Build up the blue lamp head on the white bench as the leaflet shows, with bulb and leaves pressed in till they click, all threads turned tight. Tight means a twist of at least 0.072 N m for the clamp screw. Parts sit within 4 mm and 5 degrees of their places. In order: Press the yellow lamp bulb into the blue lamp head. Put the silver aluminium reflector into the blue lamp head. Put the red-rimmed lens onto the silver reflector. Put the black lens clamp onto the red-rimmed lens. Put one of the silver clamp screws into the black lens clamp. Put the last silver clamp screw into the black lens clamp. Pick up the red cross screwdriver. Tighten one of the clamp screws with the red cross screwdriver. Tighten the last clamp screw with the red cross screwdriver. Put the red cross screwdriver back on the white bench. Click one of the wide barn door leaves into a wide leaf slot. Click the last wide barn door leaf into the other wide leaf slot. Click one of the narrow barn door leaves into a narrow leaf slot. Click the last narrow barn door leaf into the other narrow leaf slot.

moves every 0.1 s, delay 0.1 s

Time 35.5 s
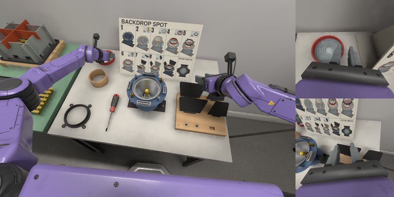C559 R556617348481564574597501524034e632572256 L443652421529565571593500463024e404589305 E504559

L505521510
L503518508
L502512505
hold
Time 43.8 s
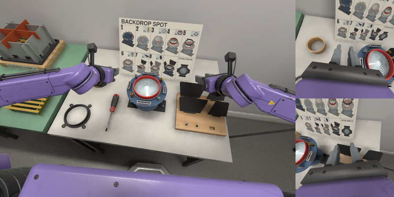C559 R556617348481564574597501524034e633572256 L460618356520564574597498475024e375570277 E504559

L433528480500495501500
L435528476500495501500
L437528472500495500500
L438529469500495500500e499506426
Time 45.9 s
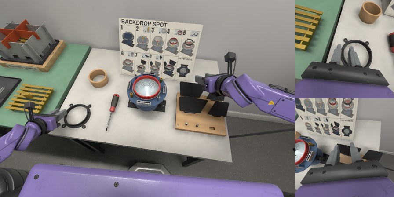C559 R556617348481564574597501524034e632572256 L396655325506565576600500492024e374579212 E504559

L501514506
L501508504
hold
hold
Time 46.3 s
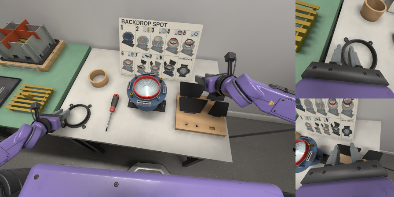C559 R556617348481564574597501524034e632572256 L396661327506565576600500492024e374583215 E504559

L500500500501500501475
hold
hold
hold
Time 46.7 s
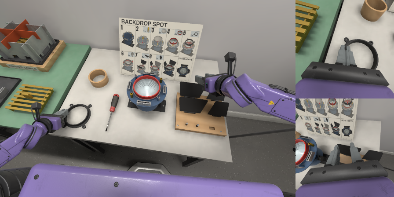C559 R556617348481564574597501524034e632572256 L396661327506564576600501492005e374584215 E504559

hold
hold
L503488500500503499500
L506474501500507499500
L515458504500514500500
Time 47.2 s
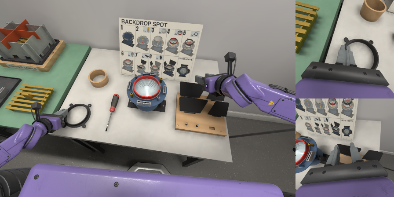C559 R556617348481564574597501524034e632572256 L397659327507564576600500491004e374584215 E504559

L523450506500519500500e493438521
L531451508500521500500e495438525
L534456509500520500500e499443529
L535462510500518500500e502443533
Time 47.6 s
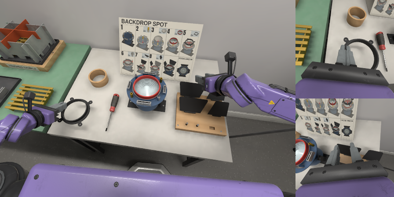C559 R556617348481564574597501524034e632572256 L403644329522565573596500471004e371565220 E504559

R500500500 L532469510501516500500e505449535
L531474509501514500500e502476519
L530477509501513499500e498501505
L533476509500514499500
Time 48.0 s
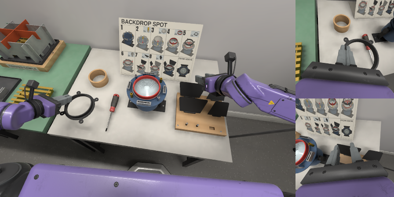C559 R556617348481564574597501524034e632572256 L413634332534565568589501455004e372550230 E504559

L542472510500518499500
L552469512500522499500
L559468514500524500500
L562468515500525500500
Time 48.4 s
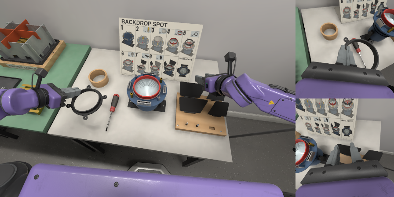C559 R556617348481564574597501524034e633572256 L428625336548564560578500438004e370556231 E504559

L562470516500525500500
L563472516501525499500
L563475516501524499500
L564477516501524499500
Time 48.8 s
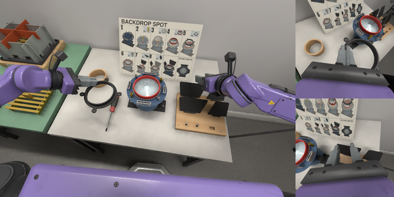C559 R556617348481564574597501524034e632572256 L448616341563564544557501418004e367567246 E504559

L564479516500524500500e518542571
L565481515500525500500e527541573
L565485515500524500500
L565487515500524499500
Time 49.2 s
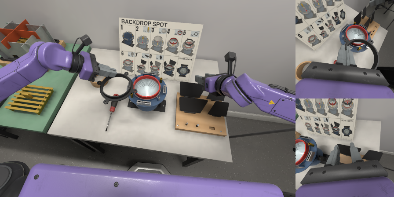C559 R556617348481564574597501524034e632572256 L469609347572565525532501405004e371580268 E504559

L565492516500524499500
L564498515500524500500
L560508514501524500500
L553517512501523500500
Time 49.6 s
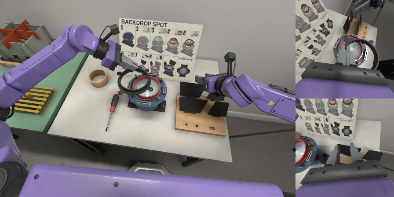C559 R556617348481564574597501524034e632572256 L490607352577564503504500400004e386589291 E504559

L540524508501519500500
L526524505500513500500
L513517502500507500500
L505509501
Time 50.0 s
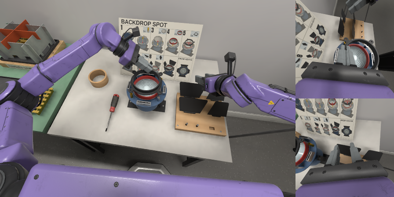C559 R556617348481564574597501524034e632572256 L503614355576564488483501401004e401591303 E504559

hold
hold
hold
L499502500502502500500
L499505499503503500500
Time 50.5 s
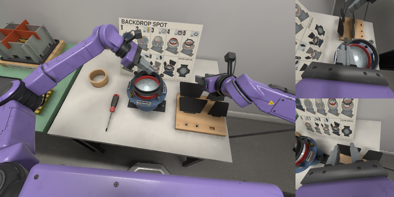C559 R556617348481564574597501524034e632572256 L504615355575564487482501402004e403592304 E504559

L499508499503503500500
L499509499
L500510500
L500510500
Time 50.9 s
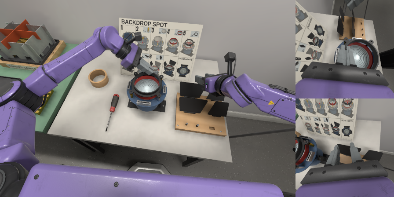C559 R556617348481564574597501524034e632572256 L504618355575565486479504402004e403592304 E504559

L500508500
hold
hold
L500501500500500500510
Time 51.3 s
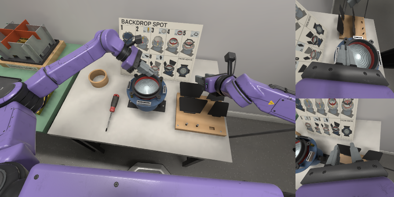C559 R556617348481564574597501524034e632572256 L504620355575565486479504402004e403593304 E504559

L500501500500500500508
hold
hold
hold
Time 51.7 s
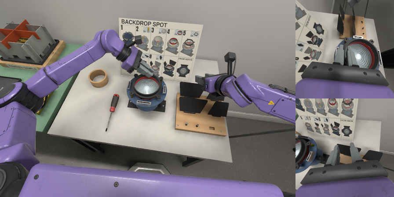C559 R556617348481564574597501524034e632572256 L504620355575565486479504402012e403593304 E504559

hold
R501503496498504499500 L497489499500499500500
R502508492495508499500 L492479497500497500500
R502513486491513498500 L480470491499492500500e476494486
R503516482489516498500 L467470483499487500500
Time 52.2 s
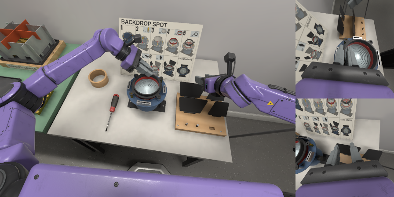C559 R556618347484566573598500521034e632572257 L503618355575565487480504402012e402592303 E504559

R503517480487518499500 L453476477499484500500
R503518479486519499486 L445483473499483500500
R503519478486520500500 L441491470499483500500
R503519478486520500500 L440496470498483500500
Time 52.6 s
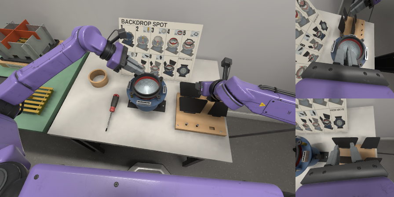C559 R558623341498575566600501502029e630571262 L490609349576565499496503400012e388590293 E504559

R503519477486520502500 L439500470499483500500
R502518477486520502500 L439503470498482500500
R502518477486520503500 L439506469499482500500
R502518477486520504500 L439509469498482499500
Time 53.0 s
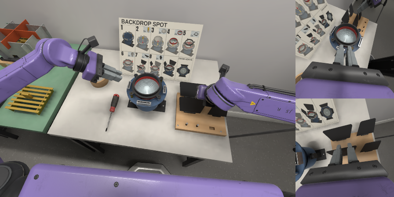C559 R559630334510585552598501479020e627570268 L470608339575564514516502401012e372581270 E504559

R502518477487520505500 L441513470499483499500
R501518477487519505500 L444516473499483499500
R500518477487519506500 L453518478499486500500
R500518478488519507500 L464518484499488500500
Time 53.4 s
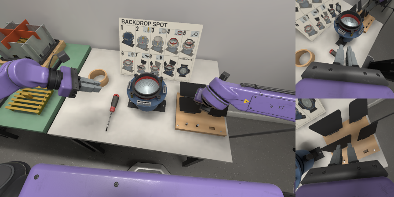C559 R559636326516592536591501458020e626571272 L451612329572564528536501407012e367565243 E504559

R499518478488520508500 L478514490
R499518479489520508500
R499519479489520509500
R499519480490519509500
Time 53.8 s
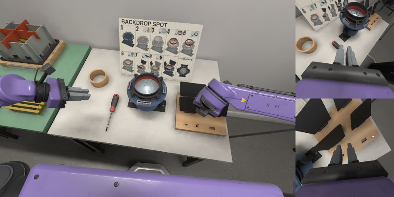C559 R559641319514597519579500439020e626573272 L442617324568564535546500411012e369559232 E504559

R499519481490519510500
R498519483491518510500
R498517487493516509500
R499514491495513507500
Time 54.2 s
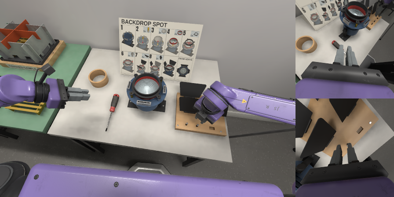C559 R559648312506600505564500423020e627577269 L441617324568564535545500411012e369559232 E504559

R499508495497508505500
R500504497
R500501499499501501500
hold
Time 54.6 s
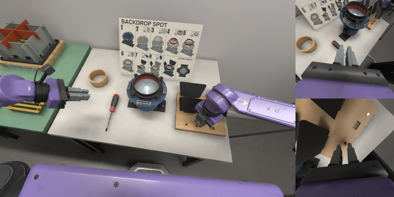C559 R558651310500600500554500416020e628579267 L441617324568564535545500411012e369559232 E504559

hold
hold
R500507500
R500513500
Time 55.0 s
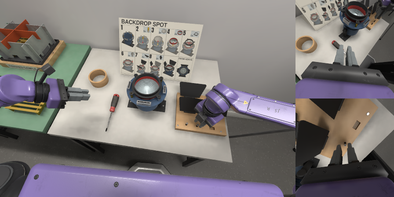C559 R558652310500600500554500416020e628579267 L441617324568564535545500411012e369559232 E504559

R500516500
R500514500e499507501
R500509500e499507500
hold
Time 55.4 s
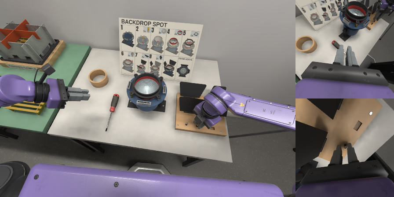C559 R558656310500600500554500416020e628580267 L441617324568564535545500411012e369559232 E504559

hold
R500500500500500500487
R500500500
hold
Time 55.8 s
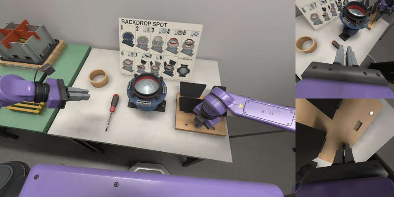C559 R558657310500600500554500416008e627581267 L441617324568564535545500411012e369559232 E504559

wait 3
R499492501
R498483501
R491468503
R483456506
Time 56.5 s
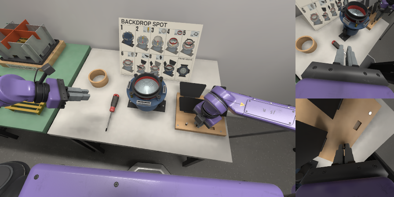C559 R558654310500600500554500416008e627581267 L441617324568564535545500411012e369559232 E504559

R472449508
R463447511
R455448513
R449451515
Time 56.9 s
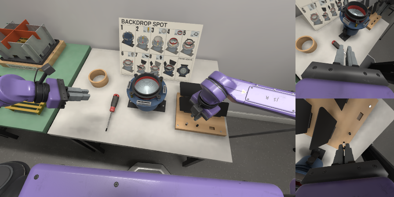C559 R549638313500600500554500416008e625576274 L441617324568564535545500411012e369559232 E504559

R445455516
R442458516
R440462517e451486543
R438465518
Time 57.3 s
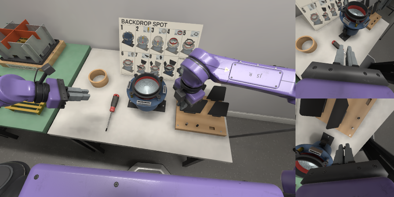C559 R531623318500600500554500416008e612570289 L441617324568564535545500411012e369559232 E504559

R437470518
R435475519
R433481519
R432488520
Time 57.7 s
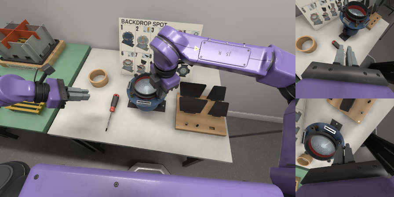C559 R510613324501600499554499416008e593565301 L441617324568564535545500411012e369559232 E504559

R434500520
R438513519
R452523515
R468528510
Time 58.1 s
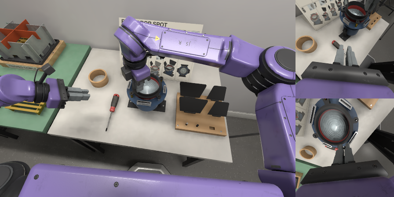C559 R488613330501600499554499416008e571563307 L441617324568564535545500411012e369559232 E504559

R484522506
hold
R500505501
hold
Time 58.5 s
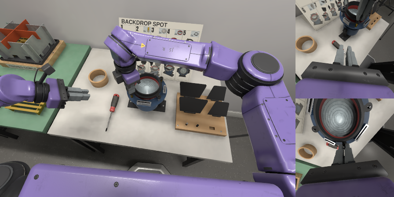C559 R482619332500600499554499416008e563567308 L441617324568564535545500411012e369559232 E504559

hold
hold
R501503501
R501506501
R501508501
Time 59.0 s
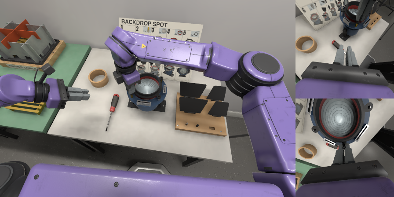C559 R482620332500600500554500416008e563567308 L441617324568564535545500411012e369559232 E504559

R501508500
R500507500
R500506500
R500504500
